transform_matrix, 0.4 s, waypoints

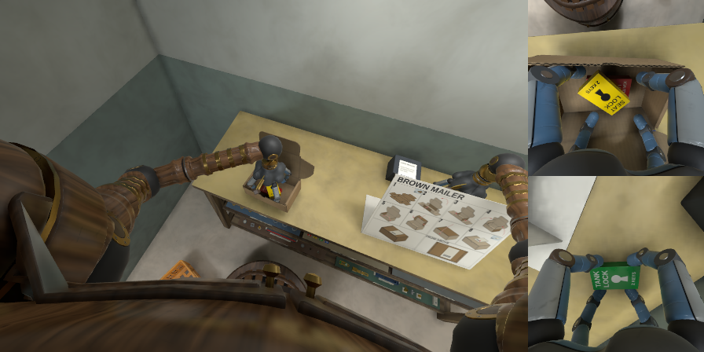R 662 -715 20, 1 -3 -100, 95 -32 2, 67, tips 0 -44 178, 43 -4 177, -4 43 177, -46 3 178. L 529 86 68, 4 0 -100, -52 86 -2, 104, tips 0 61 179, 80 -2 178, 3 -62 179, -68 0 178. Base. Camera 102 12 916, 48 11 -87, 22 -98 0
right matrix: 0.322 0.947 0.010 0.662 0.947 -0.321 -0.027 -0.715 -0.022 0.018 -1.000 0.020; gripper: 0.067; thumb: 0.000 -0.044 0.178; index: 0.043 -0.004 0.177; middle: -0.004 0.043 0.177; ring: -0.046 0.003 0.178
left matrix: -0.856 -0.516 0.037 0.529 -0.516 0.857 -0.004 0.086 -0.030 -0.022 -0.999 0.068; gripper: 0.104; thumb: 0.000 0.061 0.179; index: 0.080 -0.002 0.178; middle: 0.003 -0.062 0.179; ring: -0.068 0.000 0.178
base: 0.000 0.000 0.000

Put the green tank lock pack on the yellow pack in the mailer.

right matrix: 0.322 0.947 0.015 0.662 0.946 -0.321 -0.029 -0.713 -0.023 0.023 -0.999 0.087; gripper: 0.052; thumb: 0.000 -0.032 0.174; index: 0.029 0.005 0.172; middle: 0.004 0.029 0.172; ring: -0.027 -0.007 0.170
left matrix: -0.857 -0.514 0.035 0.518 -0.514 0.858 -0.003 0.125 -0.029 -0.020 -0.999 0.126; gripper: 0.109; index: 0.081 0.003 0.178; middle: -0.003 -0.067 0.179; ring: -0.061 0.000 0.179
